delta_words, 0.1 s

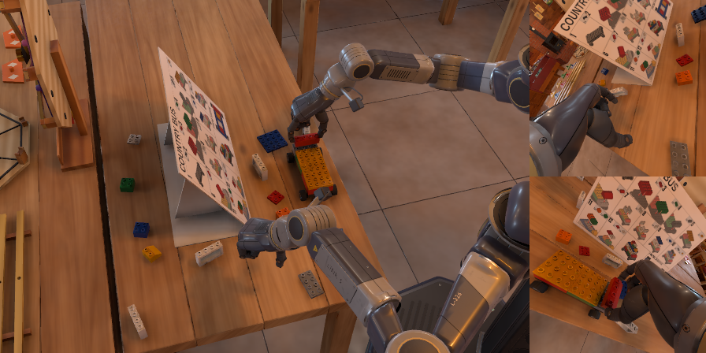R 103 1042 1002, 0 100 0, -98 0 -22, 38, tips 15 10 124, 15 82 125, 6 45 62, -10 43 56, -22 42 51. L -9 1017 637, 0 100 0, 84 0 -54, 48, tips 15 -3 124, 15 -90 125, 6 -43 74, -10 -40 66, -21 -39 59. Base. Camera 1129, 0 77 64, 100 0 0

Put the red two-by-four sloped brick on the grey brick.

R down 3 tipaway 0 close 15t502528495i502474495m500500500r500500500l501500501 L right 0 open 1t500500500i500500500m500500499r500500500l501500499 B500500500
